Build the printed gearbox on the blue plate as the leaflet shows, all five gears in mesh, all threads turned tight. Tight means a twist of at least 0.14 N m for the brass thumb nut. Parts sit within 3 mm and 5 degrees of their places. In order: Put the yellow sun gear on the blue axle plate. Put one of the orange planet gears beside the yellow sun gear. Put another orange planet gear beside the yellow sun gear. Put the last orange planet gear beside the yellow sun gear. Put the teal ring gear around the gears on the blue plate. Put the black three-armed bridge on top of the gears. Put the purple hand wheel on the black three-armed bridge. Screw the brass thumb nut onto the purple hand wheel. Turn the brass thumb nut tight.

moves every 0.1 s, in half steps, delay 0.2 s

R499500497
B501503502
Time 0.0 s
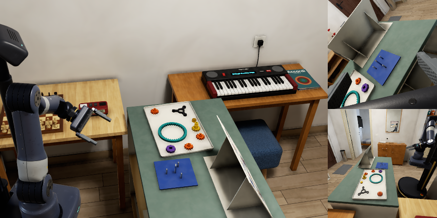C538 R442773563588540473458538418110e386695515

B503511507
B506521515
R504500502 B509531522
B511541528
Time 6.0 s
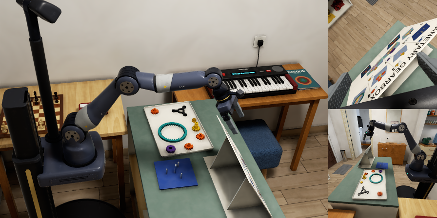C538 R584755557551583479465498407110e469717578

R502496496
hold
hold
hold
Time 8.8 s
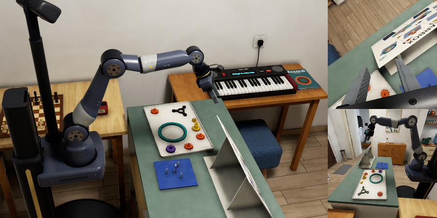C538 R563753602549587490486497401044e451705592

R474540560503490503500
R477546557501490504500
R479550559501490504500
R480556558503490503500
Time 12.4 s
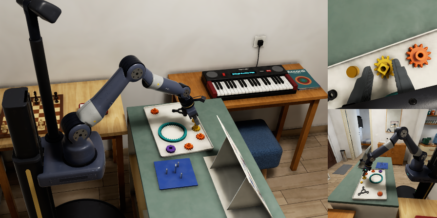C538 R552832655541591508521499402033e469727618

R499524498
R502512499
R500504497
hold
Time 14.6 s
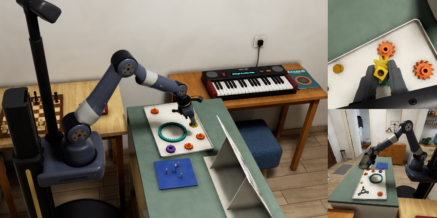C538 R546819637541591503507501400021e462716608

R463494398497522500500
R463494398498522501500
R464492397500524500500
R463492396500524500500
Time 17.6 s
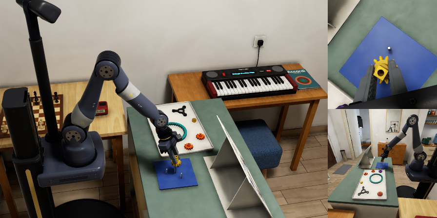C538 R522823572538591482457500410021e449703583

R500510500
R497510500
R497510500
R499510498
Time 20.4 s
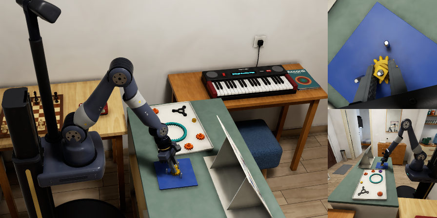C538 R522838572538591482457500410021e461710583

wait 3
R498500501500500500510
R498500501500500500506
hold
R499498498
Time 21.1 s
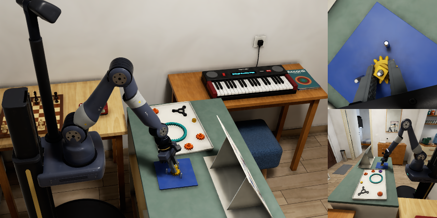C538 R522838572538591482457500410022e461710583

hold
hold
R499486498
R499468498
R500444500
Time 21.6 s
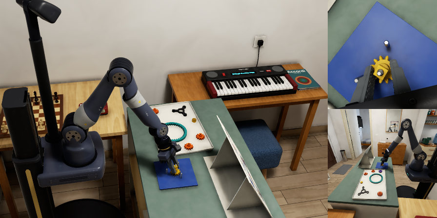C538 R522838572538591482457500410027e461710583

R501430504
R508440519500496500500
R518462534500490500517
R533482559500486500500
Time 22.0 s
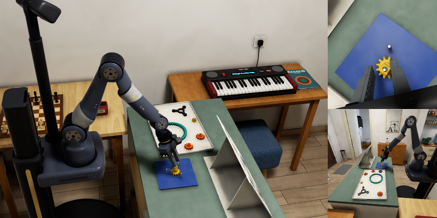C538 R522825573538591482457500410027e452705583

R542496579500482500500
R547504591500478500500
R546506594500478500500
R546504594502478499500
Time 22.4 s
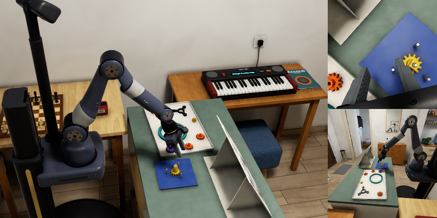C538 R531822589540591487470500405044e453706589

R548502593502478499500
R548502593500478500500
R546504594500476500500
R545504592502476499500
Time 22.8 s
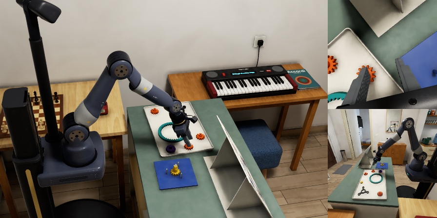C538 R541823607541591493484500401044e458710595

R547508591502478499500
R546522587502480499500
R538538578502482499500
R527542555502486499500
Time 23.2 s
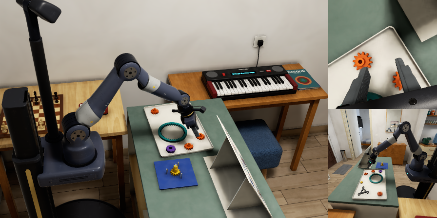C538 R552825628542591500501500400044e465717604

R515534531502492499500
R506518513502496499500
hold
hold
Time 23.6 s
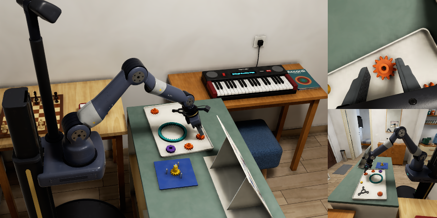C538 R557833638542591504509500400044e472727610

R497498497500500500500
R497498497500500500485
R499502496
R500508497
R500518497
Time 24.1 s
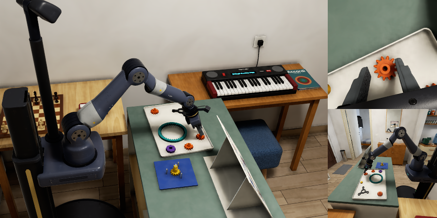C538 R557834639542591504510500400038e473727611

R499524496
R499522496
R497514497
hold
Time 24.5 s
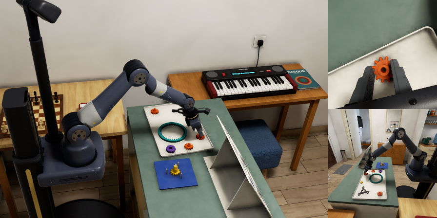C538 R557837638542591504510500400029e474729611

hold
R499498498500500500471
hold
hold
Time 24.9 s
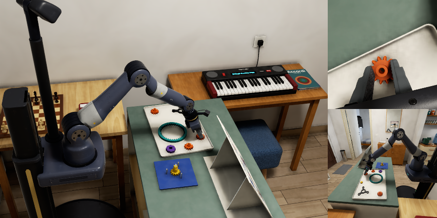C538 R557839638542591504510500400028e475730611

hold
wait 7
R497496497
hold
R499498498
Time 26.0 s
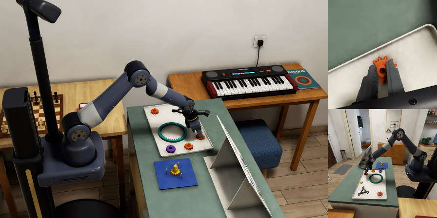C538 R557839638542591504510500400016e475730611

hold
R499496498
R499484498
R497468497
R495444494500502500500
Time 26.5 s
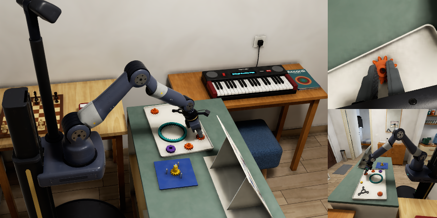C538 R557839638542591504510500400016e475730611

R491428486500504500500
R481434464500508500500
R466454440500514500500
R455472418500520500500
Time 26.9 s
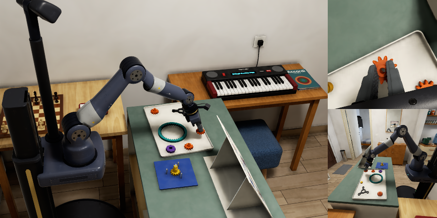C538 R555825634542591503507500400016e468721608

R448486403498524501500
R450492399498526501500
R453492399500526500500
R456492399500526500500
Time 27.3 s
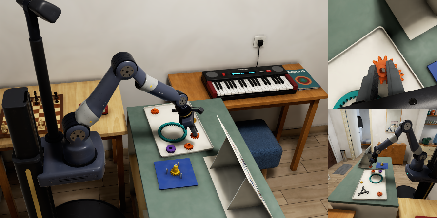C538 R546822617542591497492500400016e462714601

R459492399498526501500
R464492400498528501500
R467492400500528500500
R471492402500526500500
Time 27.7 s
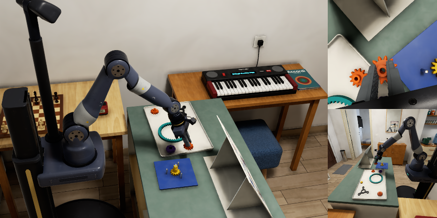C538 R537820596540591489473500404016e456708593

R472492404500526500500
R478494407498524501500
R484498417498522501500
R489518439498518501500
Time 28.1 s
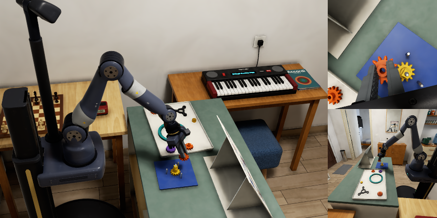C538 R530819575537591482454501411016e452705585

R492538462499512498500
R496542483
R499532496500500500500
R500516500
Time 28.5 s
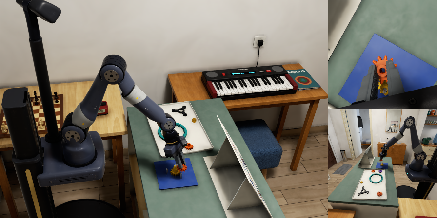C538 R528825564535591477445500417016e455707580

hold
hold
R497500500
R497504500500502500500
R500508500
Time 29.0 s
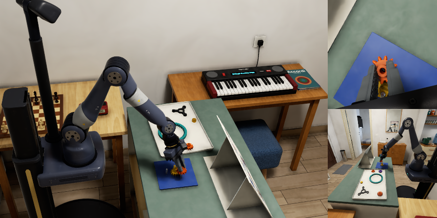C538 R529827564535591477445500416016e457708580

R500510500
R500510500
R499510498
R499508498
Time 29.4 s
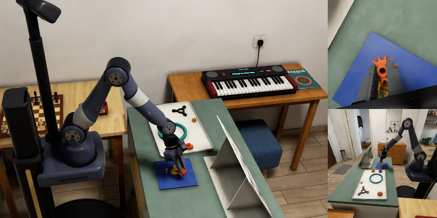C538 R529829564535591477444500417016e458709580

R497508500
R498510501
R497512500
R497510500
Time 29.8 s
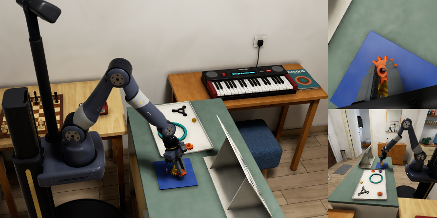C538 R529831564535591477444500417016e459710580

R499508498
R497510500
R497510500
R497510500
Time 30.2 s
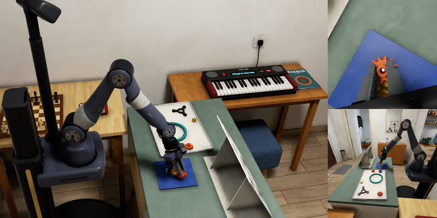C538 R529833564535591477444500417016e461711580

R497510500
R497508500
R497510500
R497510500
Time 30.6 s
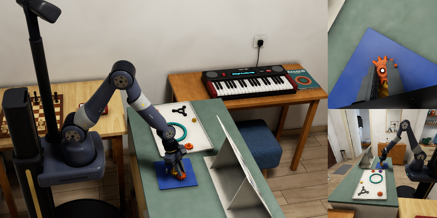C538 R529836564535591477444500417016e463712580

R497510500
R497508500
hold
R497502500
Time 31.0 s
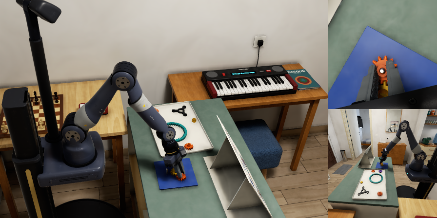C538 R529838564535591477444500417016e464713580

hold
hold
R499498498500500500500
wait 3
R498500501500500500510
R498500501500500500506
hold
R499498498
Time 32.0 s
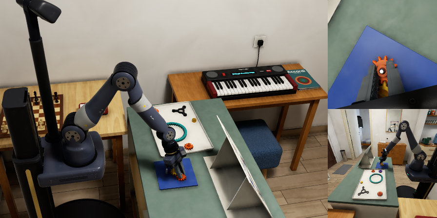C538 R529838564535591477444500417018e465714580

hold
hold
R500484500
R500466500
R497442500
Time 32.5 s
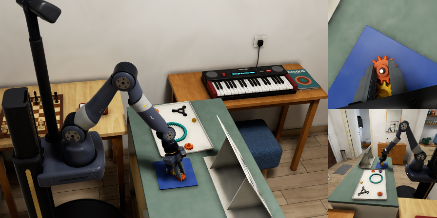C538 R529838564535591477444500417022e465714580

R498426504
R493438524500494500500
R487462547500488500522
R479484575500482500500
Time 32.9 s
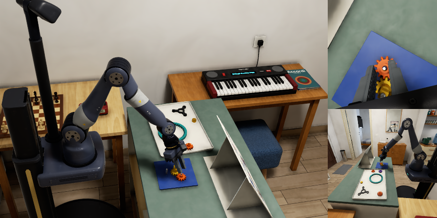C538 R528827564535591477444500417022e457708580

R474496597501478502500
R471502607501474502500
R471502609500474500500
R469502611500474500500
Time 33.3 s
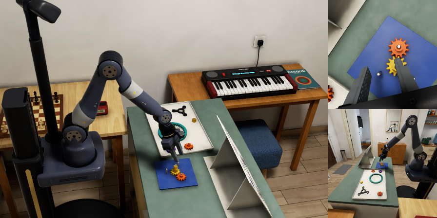C538 R524822582537591482457500410044e449704588

R469504611501474502500
R469504611501474502500
R470504608501474502500
R468502609501472502500
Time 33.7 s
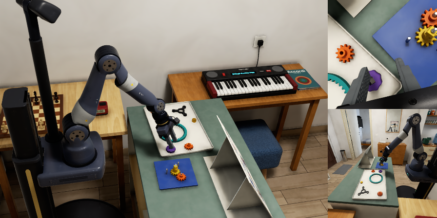C538 R518823606540591489476499403044e446703597

R469502611501472502500
R469504611503474500500
R470504608503474500500
R470502608501474502500
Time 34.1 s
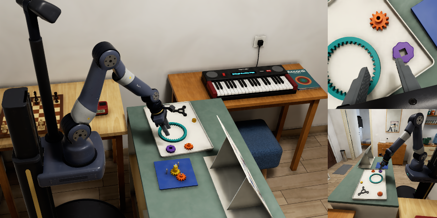C538 R512823627541591496493499400044e444704604

R471502609501474502500
R469502611501474502500
R470502608500474500500
R470502608502472499500
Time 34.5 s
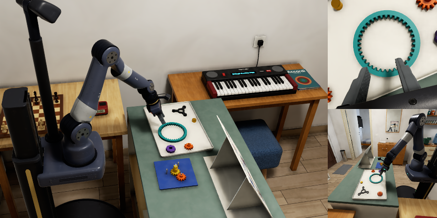C538 R506824654540591505515499401044e442707616

R468506606503472500500
R470520602501476502500
R474534594501478502500
R479540566501484502500
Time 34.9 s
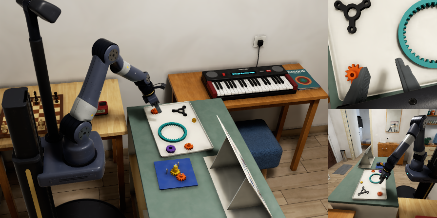C538 R499825678538591513534499406044e441712627

R488536539503490500500
R494520515503494500500
hold
R500498497500500500500
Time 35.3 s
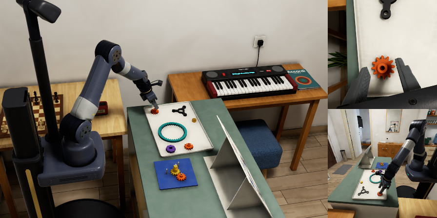C538 R496834692536592518544500410044e443718634

hold
R499500498
R499500498500500500485
R500504497
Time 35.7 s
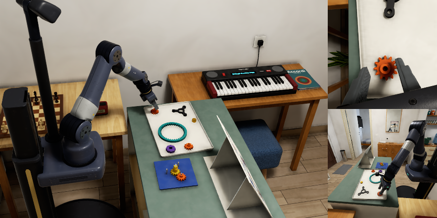C538 R496834692536592518544500410044e443718634

R500510497
R500518497
R500524497
R502520496
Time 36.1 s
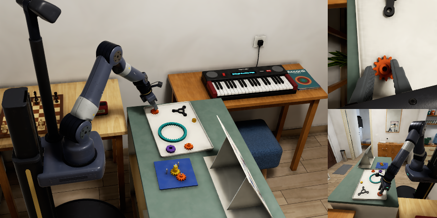C538 R496836692536592518544500410029e443719635

R502514496
hold
R499500498
R499498498502500499471
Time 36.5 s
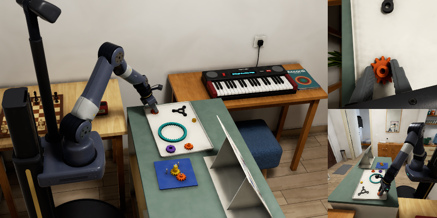C538 R496840691536592518544500410029e445721637

hold
hold
hold
hold
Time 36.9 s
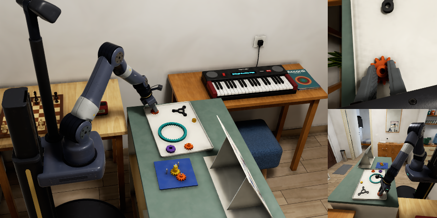C538 R496840691536591518544500410017e445721637

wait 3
R499482498
R500462497
R501438492500502500500
R505426481500504500500
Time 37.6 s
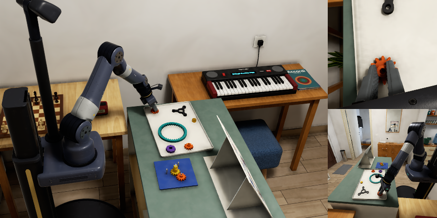C538 R496836691536591518544500410016e443719635

R512436454500510500500
R520458427500514500500
R526478406500518500500
R530490395498520501500
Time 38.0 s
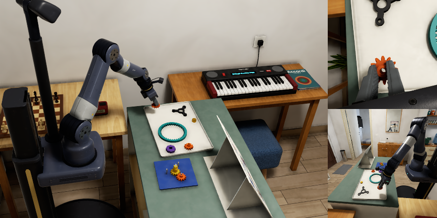C538 R498824684537591516540500408016e440713628

R531494389498522501500
R531494389500522500500
R529494391499522498500
R529494388499522498500
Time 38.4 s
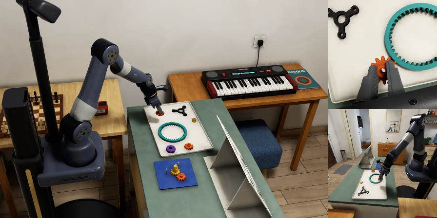C538 R505822659539592510523501403016e441706615

R529492391500522500500
R529494391498522501500
R531494389497522500500
R531494389499522498500
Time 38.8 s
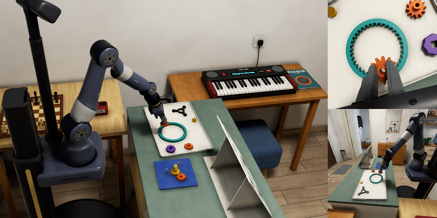C538 R510821638540592504509501400016e442703607

R529492388500522500500
R529492391500522500500
R529494391499522498500
R529494391497522500500
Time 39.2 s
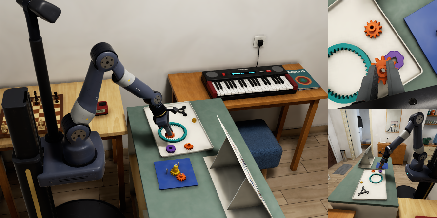C538 R516820614540592498493501400016e443702598

R529494391498522501500
R528498399500520500500
R520516421499516498500
R514536447499510498500
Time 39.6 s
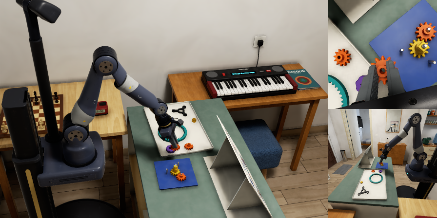C538 R523819588538592491475501403016e446702587

R507542474
R502536493
R497520500
R498506501
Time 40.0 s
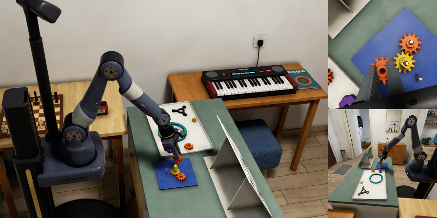C538 R525827581538592488471500404016e453706585

hold
hold
R499500498
R502504499
R503506500
